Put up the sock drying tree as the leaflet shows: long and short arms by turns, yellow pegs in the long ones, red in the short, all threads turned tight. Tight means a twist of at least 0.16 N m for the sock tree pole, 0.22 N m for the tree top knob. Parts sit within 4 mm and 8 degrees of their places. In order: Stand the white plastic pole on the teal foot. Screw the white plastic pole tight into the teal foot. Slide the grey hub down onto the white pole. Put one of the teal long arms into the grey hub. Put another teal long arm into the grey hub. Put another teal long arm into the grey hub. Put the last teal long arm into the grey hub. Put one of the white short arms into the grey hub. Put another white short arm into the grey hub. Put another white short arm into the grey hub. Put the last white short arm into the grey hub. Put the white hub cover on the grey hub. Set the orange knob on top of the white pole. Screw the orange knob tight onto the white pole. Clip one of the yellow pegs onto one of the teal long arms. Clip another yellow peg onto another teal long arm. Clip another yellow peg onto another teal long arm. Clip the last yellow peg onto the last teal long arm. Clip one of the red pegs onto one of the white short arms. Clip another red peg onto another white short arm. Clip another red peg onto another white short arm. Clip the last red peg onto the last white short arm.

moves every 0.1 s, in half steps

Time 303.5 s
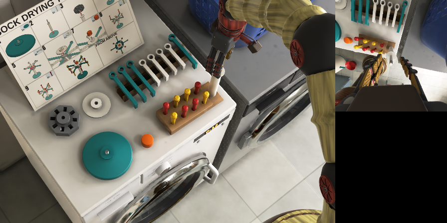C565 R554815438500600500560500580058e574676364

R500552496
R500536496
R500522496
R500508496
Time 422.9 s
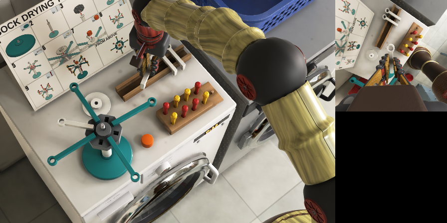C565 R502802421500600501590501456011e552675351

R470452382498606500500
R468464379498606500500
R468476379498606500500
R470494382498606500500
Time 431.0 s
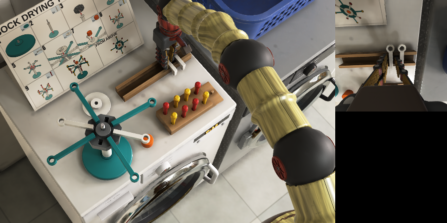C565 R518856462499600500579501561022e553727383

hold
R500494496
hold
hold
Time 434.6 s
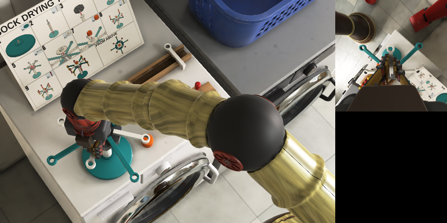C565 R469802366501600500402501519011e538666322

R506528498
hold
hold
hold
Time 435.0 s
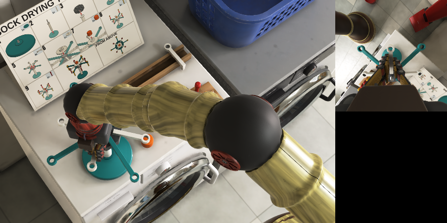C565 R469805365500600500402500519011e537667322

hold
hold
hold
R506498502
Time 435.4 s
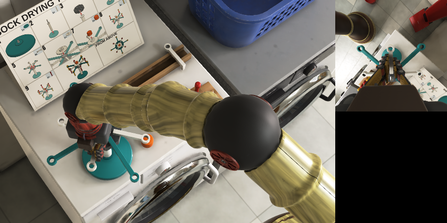C565 R469805366501600500402501519011e537667322

R506498504
hold
hold
hold
hold
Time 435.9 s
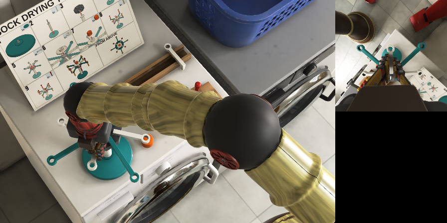C565 R469805366501600500402501519011e537668323

R502500498500504502500
R500504498500506502500
R500508498
R502508498
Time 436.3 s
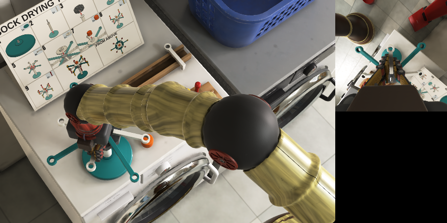C565 R469807366500600500402500522011e537668323

R504508500
R504506500
R504496500
hold
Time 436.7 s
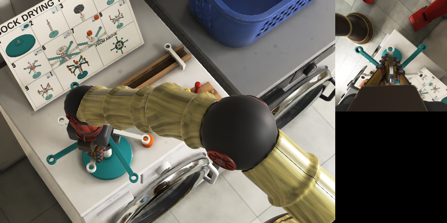C565 R469807366500600500402500522011e536669323

hold
hold
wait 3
R502494500500502500500
R500492500500506500500
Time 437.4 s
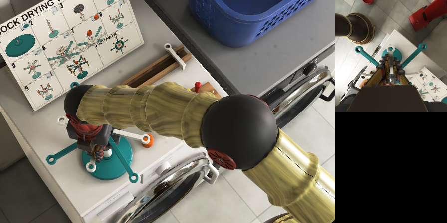C565 R469807366500600500403500523011e536669323

R500494500
R502502500
R502506500
R504508500
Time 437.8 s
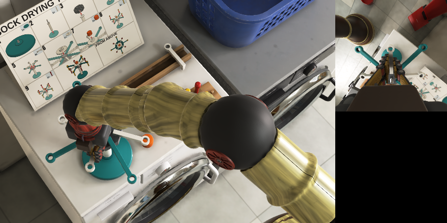C565 R468808366500600500403500524011e536669323

R504496500
R504490500
hold
hold
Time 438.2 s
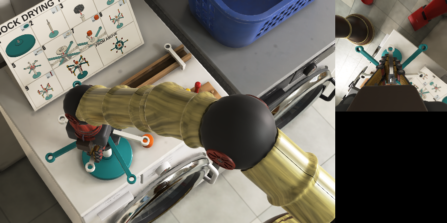C565 R469807366500600500403500524011e536669323

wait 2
R502496500500502500500
R500494502500506500500
R498492502500508500500
R500496502500506500500
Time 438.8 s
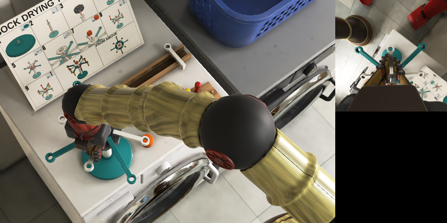C565 R468807366500600500404500527011e536669323

R502502500
R504508500
R504496500
hold
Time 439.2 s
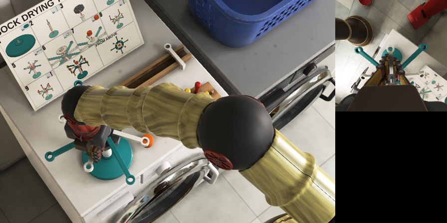C565 R468808366500600500404500528011e535670323

hold
hold
hold
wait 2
R500494500500504500500
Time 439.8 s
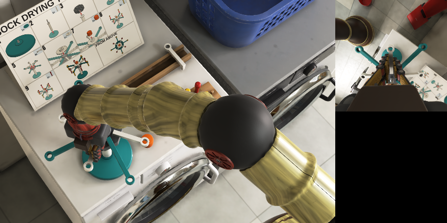C565 R468807366500600500404500529011e535669323

R498492502500506500500
R498496502500506500500
R500502500
R502506500500500502500
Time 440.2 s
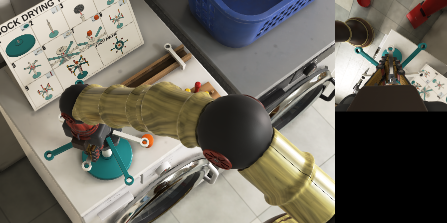C565 R467807366501600500405501532011e535670323

R504508500
R504508500
R504508500
R504508500
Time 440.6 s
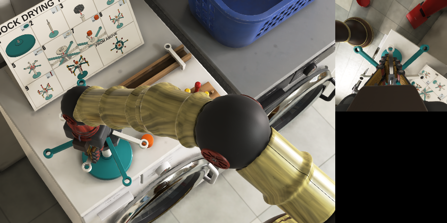C565 R467810366500600500405500532011e534671324

R504508500
hold
hold
hold
R504496500500500500511
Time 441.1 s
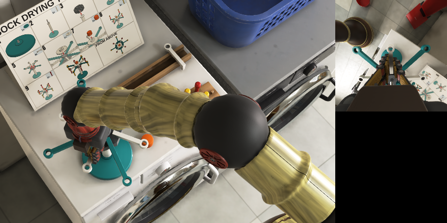C565 R467811366500600500405500532011e534671324

hold
hold
hold
hold
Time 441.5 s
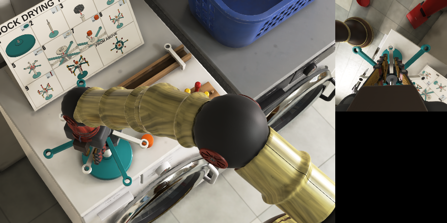C565 R467811366500600500405500532022e534671324

hold
R502494500
R502476500
R504452502500502500500
R511428513500508500500
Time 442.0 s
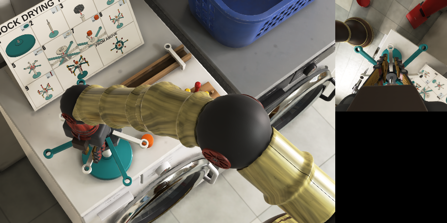C565 R467807366500600500405500532022e535669323

R520420527500516500500
R534430555500532500500
R547452578500546500500
R557484598500558500500
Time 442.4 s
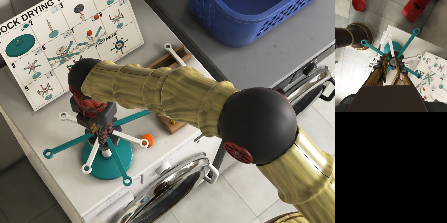C565 R473793376499600500414499551022e543664325

R562506609500566498500
R566524611500568498500
R566530609500568500500
R567538605502568500500
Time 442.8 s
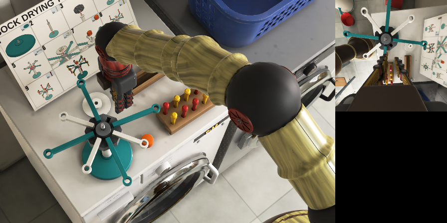C565 R486797399500600499448501585022e546668337

R565544603502566498500
R563550601502564498500
R561556601502562500500
R559562598504560500500
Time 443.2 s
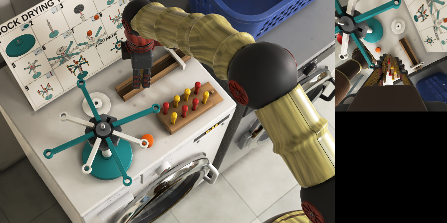C565 R498808421500600499492501600022e549678352

R557566596504560498500
R555570594502560498500
R554572590502558500500
R552576588504556500500
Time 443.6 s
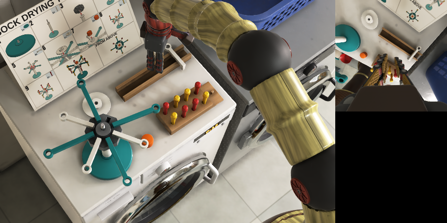C565 R510823442500600498535502594022e552693367

R552576586504554500500
R550578584504554498500
R548576582504552498500
R539568565504542500500
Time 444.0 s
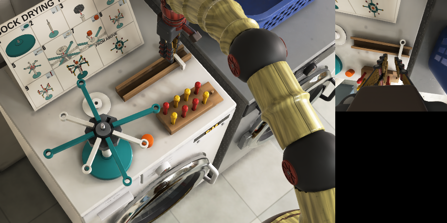C565 R521839460500600499568501573022e556713379

R529554546504530500500
R514536525504518500500
R505520510504510500500
R500508500
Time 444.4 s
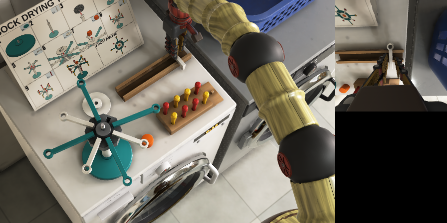C565 R525848468500600499578500562022e558723384

hold
hold
hold
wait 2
R498496494
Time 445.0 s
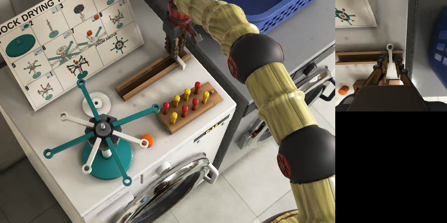C565 R525849468500600500579500561022e558724384

hold
R498494494
hold
hold
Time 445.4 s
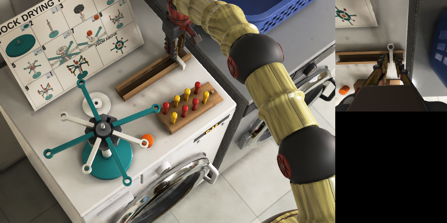C565 R524849467500600501579500561022e557723384

R500514496
R500528496498500500500
R502532496
R500520498
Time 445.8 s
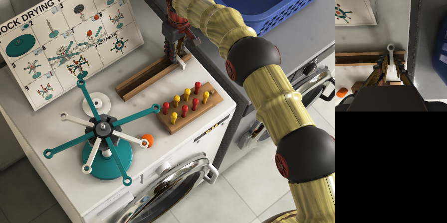C565 R524854467500600499579500561022e557728385

R500508496
hold
hold
R502496498500500500478
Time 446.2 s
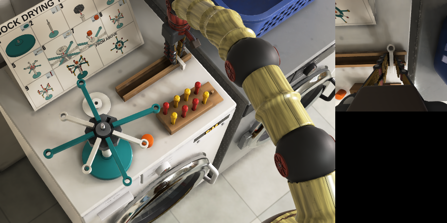C565 R524856467500600499579500561022e557729385

hold
hold
hold
hold
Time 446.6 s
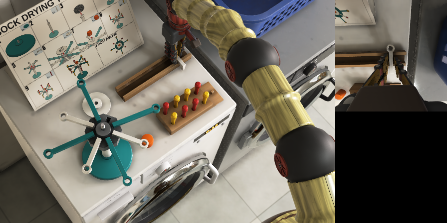C565 R525856467500600499579500561015e557729385

R500494496
hold
hold
hold
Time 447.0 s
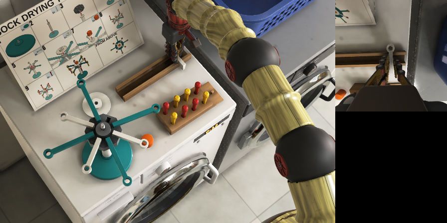C565 R524856467500600499579500561011e557729385

hold
hold
hold
R500474496
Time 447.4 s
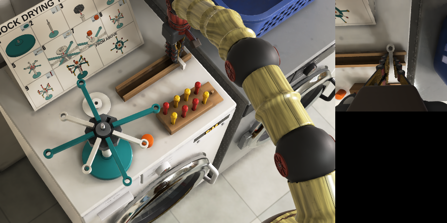C565 R524856467500600499579500561011e557729385

R498450494
R491424485502504500500
R484418471500510500500
R471410454500518500500
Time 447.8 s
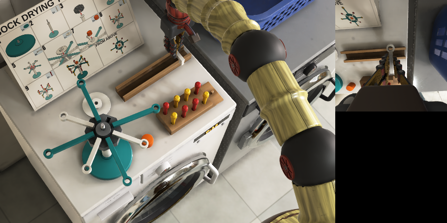C565 R522841464500600500582500557011e557717382

R458408439498524500500
R449406426498530498500
R446408418498534498500
R442412414498536500500
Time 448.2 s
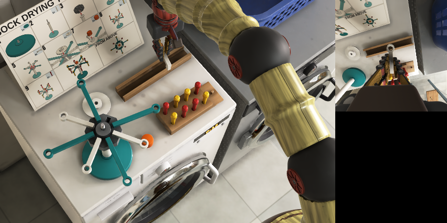C565 R512823449500600501592500538011e553698371

R440418410498536500500
R438424407498538500500
R435432403498540500500
R431446399496542500500
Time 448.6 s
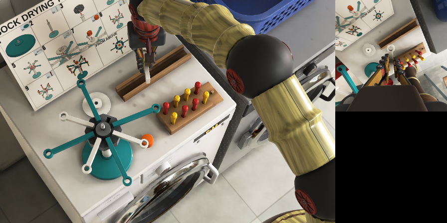C565 R499808430500600501599500511011e549683357

R427456395498542500500
R427470393498544500500
R429478393498544500500
R440490410498536500500
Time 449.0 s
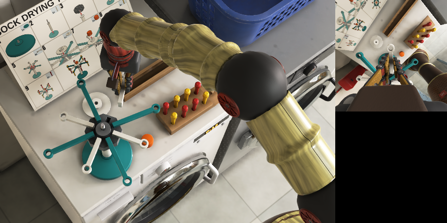C565 R484803408500600501598500480011e543675345

R455498431498528502500
R475504460498518502500
R489508479
R498506494500504500500
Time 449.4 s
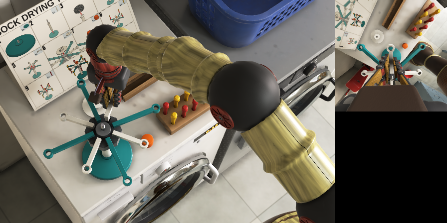C565 R478805400500600500595500470011e540674340

R502502498500502500500
hold
hold
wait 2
R504496500
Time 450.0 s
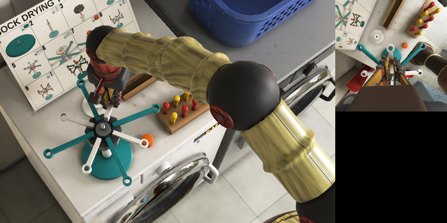C565 R478805400500600500595500469011e540675340

hold
R504496500
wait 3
R504500500500502500500
R504504498500506502500
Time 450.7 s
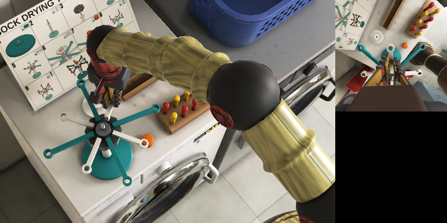C565 R479805401500600500595500469011e540675340

R504506498500506502500
R504506498500504500500
R504506500
R502508500
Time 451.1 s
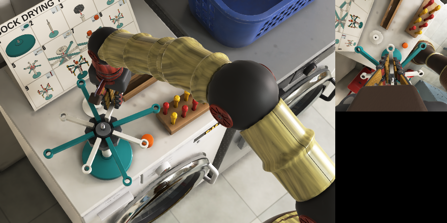C565 R479807401500600500594500466011e540676341

R502506500
R502506498
R504506498
R504506498
